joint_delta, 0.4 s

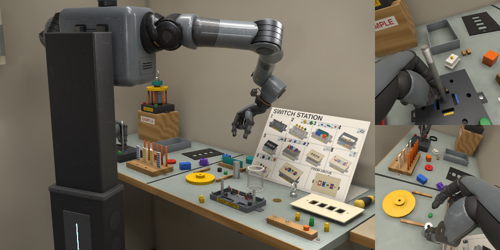R joints 15 88 -42 105 124 -52 -49, 405 -349 187, -32 13 -94, 56 82 -8, 23, tips 17 19 124, 26 74 125, 6 44 75, -13 40 67. L joints 66 66 -117 97 124 7 -5, 494 254 67, -15 -35 -92, -96 26 6, 0, tips 12 -47 122, 24 -48 124, 6 -45 64, -14 -43 57. Torso joints 895. Base. Camera -1151 -834 581, 89 41 -21, 42 -91 -1

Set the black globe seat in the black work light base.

R501499500499499499501499t501500500i500500500m500500500r500500500 L379529696437393368498500t504506501i500500500m500501501r500501502 B500500501
